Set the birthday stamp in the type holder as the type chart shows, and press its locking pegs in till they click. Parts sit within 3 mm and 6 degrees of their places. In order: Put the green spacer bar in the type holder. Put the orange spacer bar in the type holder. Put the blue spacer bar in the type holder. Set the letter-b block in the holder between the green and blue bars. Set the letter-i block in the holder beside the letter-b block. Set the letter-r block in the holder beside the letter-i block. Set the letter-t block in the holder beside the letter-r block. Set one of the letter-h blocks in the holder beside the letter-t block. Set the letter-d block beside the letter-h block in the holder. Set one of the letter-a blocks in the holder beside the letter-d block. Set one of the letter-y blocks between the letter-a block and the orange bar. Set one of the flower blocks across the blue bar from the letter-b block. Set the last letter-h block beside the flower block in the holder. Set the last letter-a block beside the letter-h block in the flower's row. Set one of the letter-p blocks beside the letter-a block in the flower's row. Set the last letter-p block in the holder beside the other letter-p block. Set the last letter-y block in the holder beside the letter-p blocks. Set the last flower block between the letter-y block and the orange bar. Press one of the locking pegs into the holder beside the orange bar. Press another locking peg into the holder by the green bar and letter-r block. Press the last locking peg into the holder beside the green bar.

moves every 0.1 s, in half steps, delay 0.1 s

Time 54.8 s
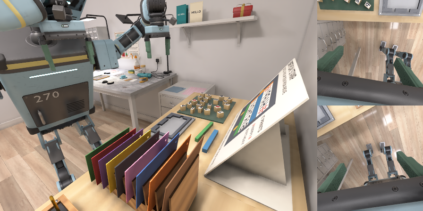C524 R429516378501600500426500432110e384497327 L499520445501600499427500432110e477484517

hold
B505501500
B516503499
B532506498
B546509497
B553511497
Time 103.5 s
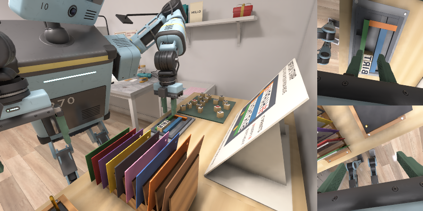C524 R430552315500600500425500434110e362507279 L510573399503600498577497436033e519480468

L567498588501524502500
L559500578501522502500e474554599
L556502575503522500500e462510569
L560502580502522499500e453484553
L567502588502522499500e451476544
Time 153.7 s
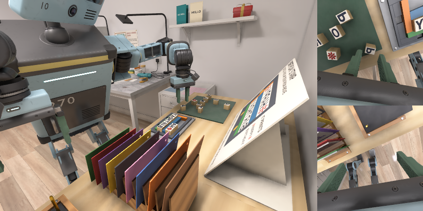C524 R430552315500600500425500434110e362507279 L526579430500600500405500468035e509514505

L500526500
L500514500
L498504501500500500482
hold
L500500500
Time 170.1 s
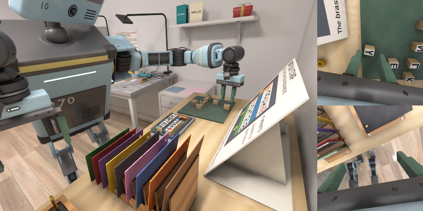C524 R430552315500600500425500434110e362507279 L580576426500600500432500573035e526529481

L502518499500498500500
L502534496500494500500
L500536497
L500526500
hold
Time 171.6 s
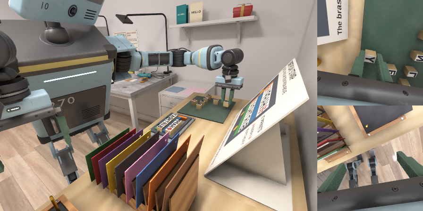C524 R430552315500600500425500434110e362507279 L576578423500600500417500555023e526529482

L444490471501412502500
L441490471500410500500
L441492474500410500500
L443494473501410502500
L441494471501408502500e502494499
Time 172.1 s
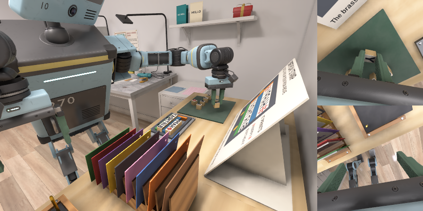C524 R430552315500600500425500434110e362507279 L561575416500600501403500476023e525529483

L443494470500408500500
L443492473500408500500
L443494473498408501500
L443496473500408500500
L441498471500408500500
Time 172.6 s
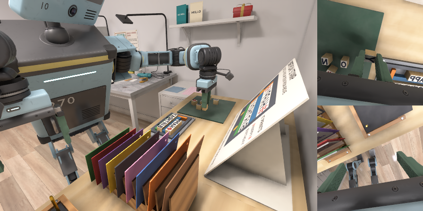C524 R430552315500600500425500434110e363507279 L546574408500600500454500411023e526529482

L441496471500410500500
L443496473501408502500
L444498471501408502500
L444500471500408500500
L443500473500408500500e509506474
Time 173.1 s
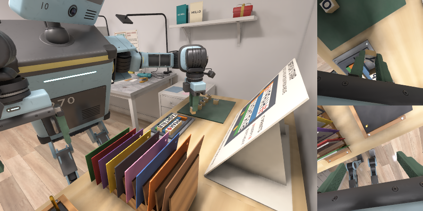C524 R430552315500600500425500434110e363507279 L530573400500600500535500406023e528533476

L444500474500412500500
L451504476500424500500
L464506483500442500500
L482504491500468500500
hold
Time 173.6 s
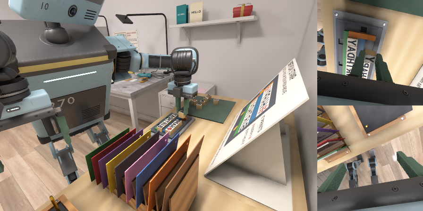C524 R430552315500600500425500434110e362507279 L520574395500600500582500442023e530535470

hold
L500518500499502498500
L497534500499502496500
L493530501
L492514499
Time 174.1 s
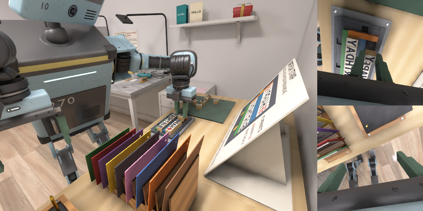C524 R430552315500600500425500434110e362507279 L519579395502600500581498442023e530536470

L496514498
L499520498
L500516500
hold
hold
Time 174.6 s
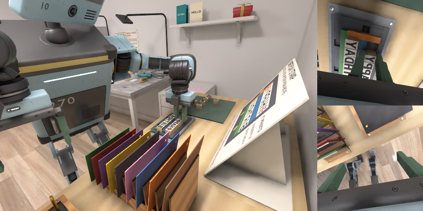C524 R430552315500600500425500434110e362507279 L518582394502600499581498442023e529538470

L500500500500500500510
L500500500500500500507
hold
hold
L500494500
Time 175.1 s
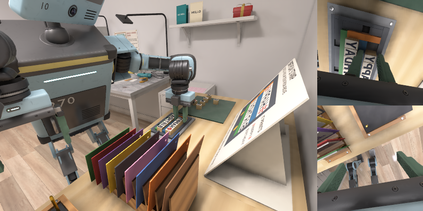C524 R430552315500600500425500434110e362507279 L518582394502600499581498442030e529538470

L500468500
L504444505500502500505
L516452528500508500500
L531474558500516500500
L544490586500526503500
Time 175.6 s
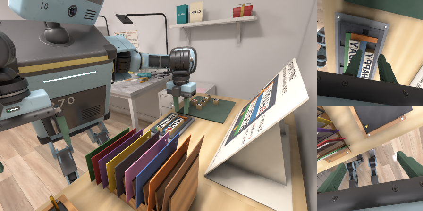C524 R430552315500600500425500434110e362507279 L522573401502600499578498437035e528532477

L554496604500532503500
L558500611501534502500
L559502613501534502500
L561506611501534502500
L558510608500532500500e435448563
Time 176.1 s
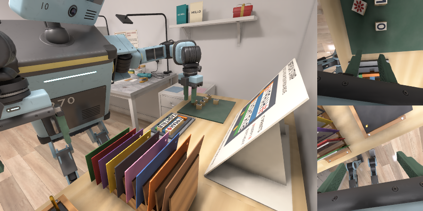C524 R430552315500600500425500434110e362507279 L537573430500600500555500417035e511515503

L547512589500528500500
L536514567500520500500
L520512536503512500500
hold
L500500500500500500500
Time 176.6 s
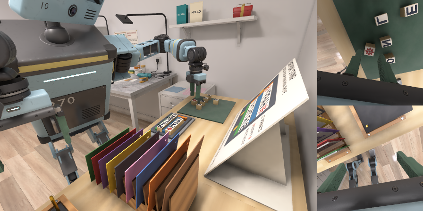C524 R430552315500600500425500434110e362507279 L544576445500600500541500409035e504510509

hold
hold
L499520498500496500500
L497538500500494500500
L498538501
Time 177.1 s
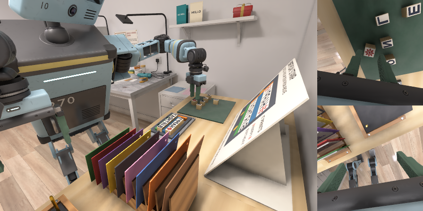C524 R430552315500600500425500434110e362507279 L544580445500600500544500410035e504510509

L498526501500498500500
L500512500
L500504500500500500482
hold
hold
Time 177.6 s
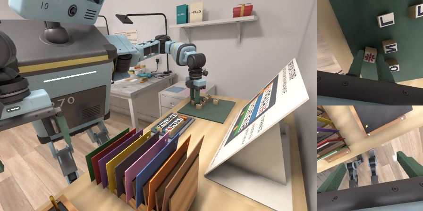C524 R430552315500600500425500434110e362507279 L544583445500600500544500410023e505510509

hold
L500494500
L500466500500500500493
L499440496500498500504
L488444473500492500500
L476464447500484500500
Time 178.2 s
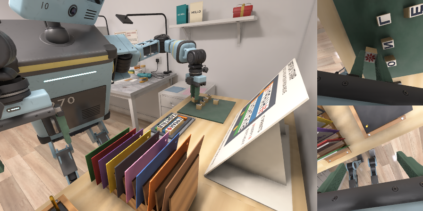C524 R430552315500600500425500434110e362507279 L544575444500600500546500411023e504509509

L461482420503476500500
L454490405503472500500
L450498398500470500500
L449504394500468500500
L449508394500468500500e563564404
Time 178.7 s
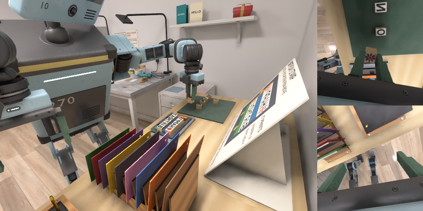C524 R430552315500600500425500434110e363507279 L533571421500600501565500424023e520523494

L451508397500468500500e553560399
L461510417499474498500e537546414
L469514439498480501500e522536434
L483508467e511516464
hold
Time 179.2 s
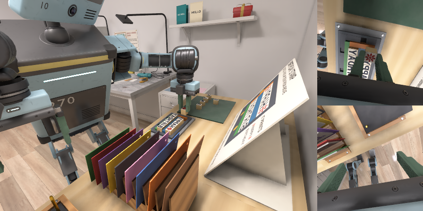C524 R430552315500600500425500434110e362507279 L522574399499600500581501441023e529534474

L500500500499500498500
hold
hold
L497510500500500497500
L497518500499498496500
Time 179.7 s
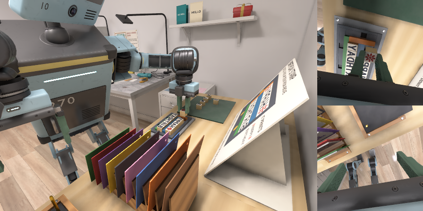C524 R430552315500600500425500434110e362507279 L522574398500600500581500442023e529534474

L495516497
L496508495
L496510495
L499516498
L497514503
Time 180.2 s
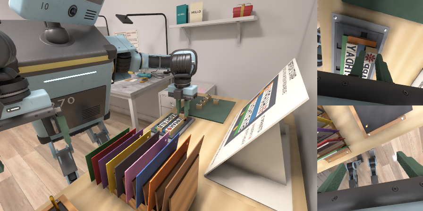C524 R430552315500600500425500434110e362507279 L521578397502600499582498443023e529535474

L497508505
L498512504
L500520503
L500516500
hold
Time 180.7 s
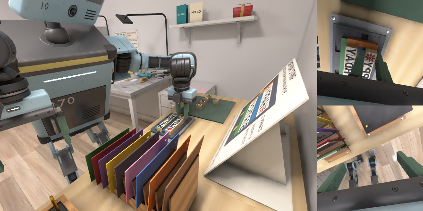C524 R430552315500600500425500434110e362507279 L521582398502600499582498442023e528536475

hold
hold
L498500501500500500510
L498500501500500500507
hold
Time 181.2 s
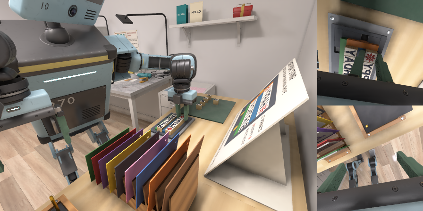C524 R430552315500600500425500434110e362507279 L521582398502600499582498442033e528536475

hold
L502482499
L502454499
L499446490502516499500
L493466477505542496500
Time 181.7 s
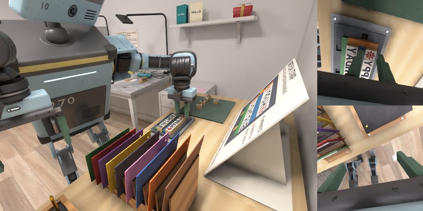C524 R430552315500600500425500434110e363507279 L521576398502600499581498442030e529535473

L489486459508568494500
L487496445508588491500e516510426
L487498438505600490500e514494430
L487500438502604487500e509492437
L485502436500604487500e506498445
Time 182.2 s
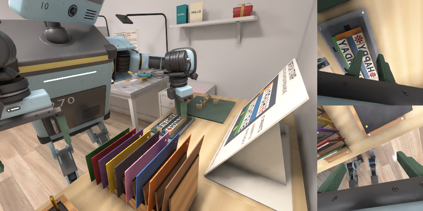C524 R430552315500600500425500434110e363507279 L518573385510599501521498402030e533536456

L484502435497602487500e504502455
L483502433495602488500e502502462
L483504433492604488500
L480504433491604489500
L477504433489604491500
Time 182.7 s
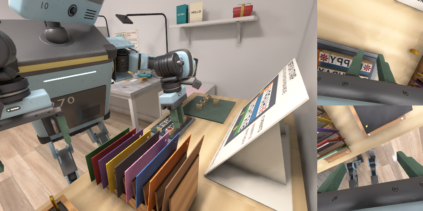C524 R430552315500600500425500434110e362507279 L514574367516597484432499427030e533537445

L477504433486602493500
L478506434486602496500
L474508435486602499500
L474508438486600502500
L476508444486592502500
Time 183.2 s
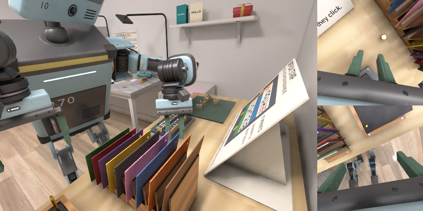C524 R430552315500600500425500434110e362507279 L507575349495594467401499513030e532540439

L481510456487574503500
L487510472493550504500
L492506488496524501500
hold
L501500502500500500500
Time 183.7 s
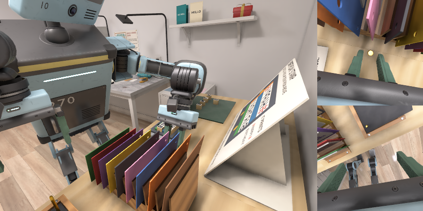C524 R430552315500600500425500434110e362507279 L503577341476591467418500558030e531543434

hold
hold
L497518500
L497536500
L497538500
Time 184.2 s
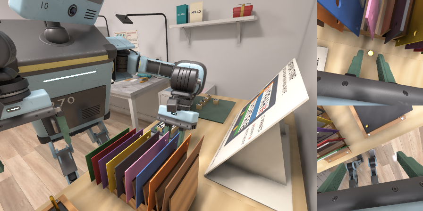C524 R430552315500600500425500434110e362507279 L503580341476591467418500558030e531545434

L500528500
L500514500
hold
L500500500
L500500500500500500470
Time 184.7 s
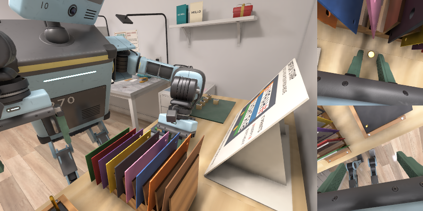C524 R430552315500600500425500434110e362507279 L503585341476591467418500558030e530546434

hold
hold
hold
L500492500
L500478500
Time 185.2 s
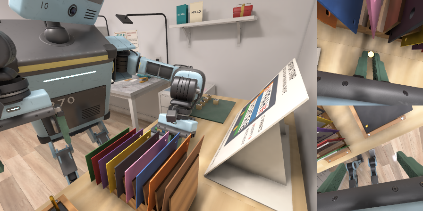C524 R430552315500600500425500434110e362507279 L503584341476591467418500558013e530546434

L505470515
L511474541
L520478567e513478571
L526478589
L530476600
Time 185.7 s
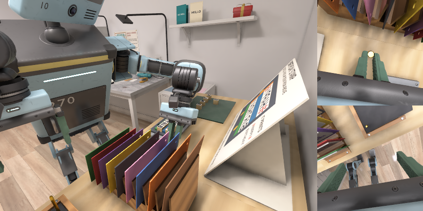C524 R430552315500600500425500434110e362507279 L507577354477591467418500558013e532541448

L530476603
L530480603
L530486603
L531492605
L531494605
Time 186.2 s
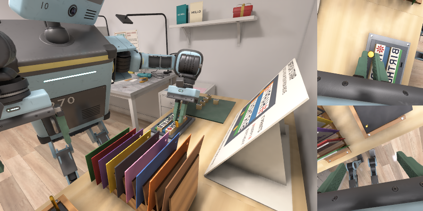C524 R430552315500600500425500434110e362507279 L515573382477591467418500558013e528532477

L531498605
L531500605
L528508592
L520520567
L511522538
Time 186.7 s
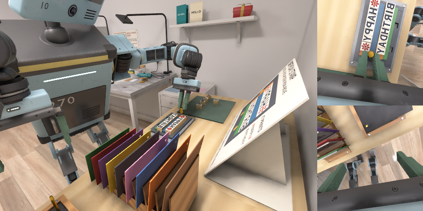C524 R430552315500600500425500434110e362507279 L522575407476591467418500558013e515519499

L506512516
hold
hold
hold
L499516498499500498500
L499528498497500497500
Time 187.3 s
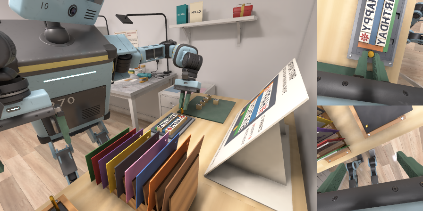C524 R430552315500600500425500434110e362507279 L523576409477591467418500558013e514518501

L500528500
L500520500
L500516500
L500518500
L503522503
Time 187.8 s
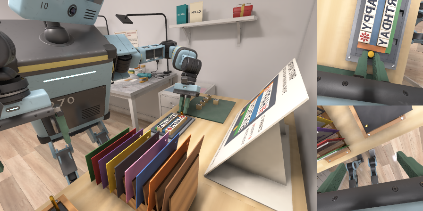C524 R430552315500600500425500434110e362507279 L522581408477591465419502558013e514518500

L502524506
hold
L504516507
hold
hold
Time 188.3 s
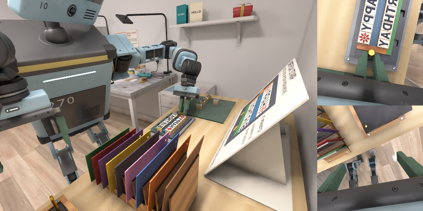C524 R430552315500600500425500434110e362507279 L522583408477591465419502558013e514518500

L504506507
L504500507
L505498506
hold
hold
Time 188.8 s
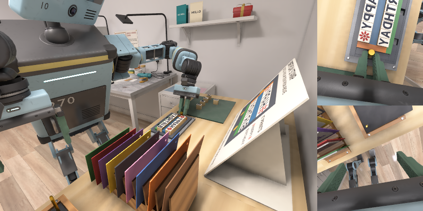C524 R430552315500600500425500434110e363507279 L522582409477591466418501558013e514518500

L501500502500500500500
hold
hold
L500492500
L500482500
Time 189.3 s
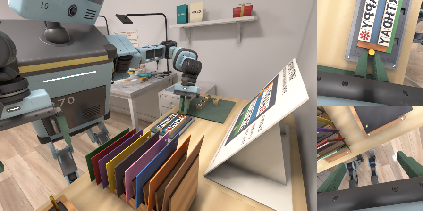C524 R430552315500600500425500434110e362507279 L523582409477591466418501558013e514518501

L500474500
L501472502
L501480502
hold
hold
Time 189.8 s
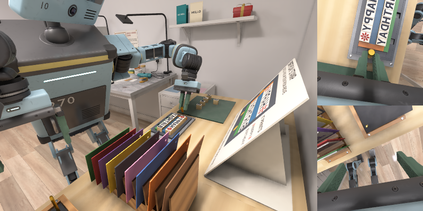C524 R430552315500600500425500434110e362507279 L523576409477591466418501558013e513517501

hold
L497520497487500509500
L495538494476500515500
L499534498481498511500
L500522500
L500514500
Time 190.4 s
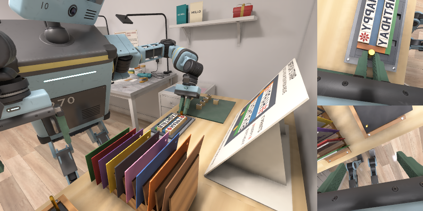C524 R430552315500600500425500434110e362507279 L522582408471585455418502558013e512516503

L500516500
L501522502
L503524503
L502522506
hold
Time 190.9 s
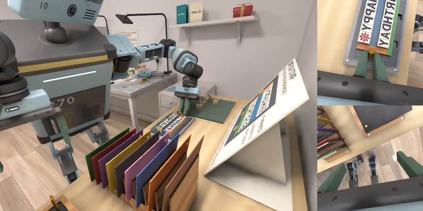C524 R430552315500600500425500434110e362507279 L522584408470584454418503557013e512516502

hold
L502510506
L502500506e498508504
L502498506e498508501
hold
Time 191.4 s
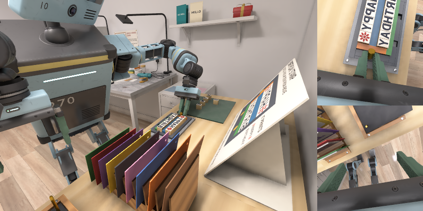C524 R430552315500600500425500434110e362507279 L522583408471584455418503557013e512517503

hold
hold
L500494500
L500488500
L502478499
L503472500
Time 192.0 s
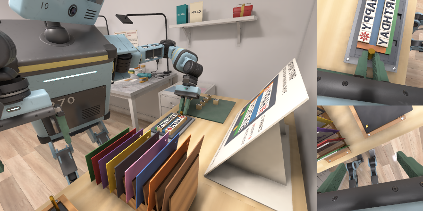C524 R430552315500600500425500434110e362507279 L522581408471585455418502557013e511517503

L501480502
hold
hold
hold
L499516498499502498500
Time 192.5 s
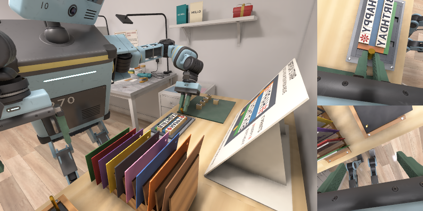C524 R430552315500600500425500434110e362507279 L522578409471585455418502557013e511516504

L499530498497502497500
L499528498
L500520500
L500514500
L500516503500500500500
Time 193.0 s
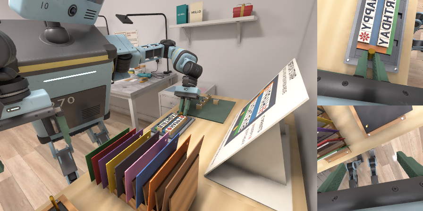C524 R430552315500600500425500434110e362507279 L522583408472584454419504558013e512517503

L501522504
L501528504
L501530504
hold
hold
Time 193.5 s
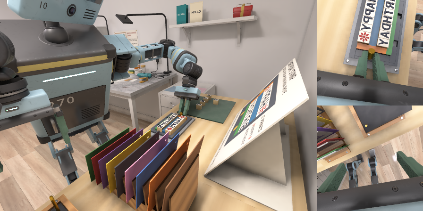C524 R430552315500600500425500434110e362507279 L522583408471583453419505558013e512517503

L501514504
L501502504
L501498504
hold
hold
hold
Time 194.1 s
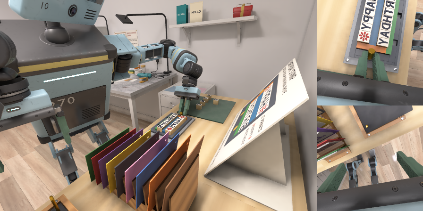C524 R430552315500600500425500434110e362507279 L522583408472584454419504558013e511516503

L500496500
L500490500
L501480502
R500500500 L501474502
L501482502
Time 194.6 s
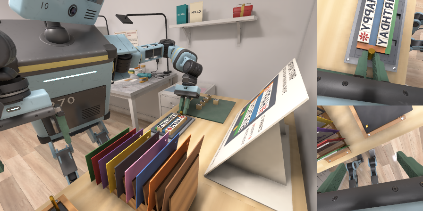C524 R430552315500600500425500434110e362507279 L522580409472584454419504558013e511516504

L500494500
hold
hold
L500490500
L500482494
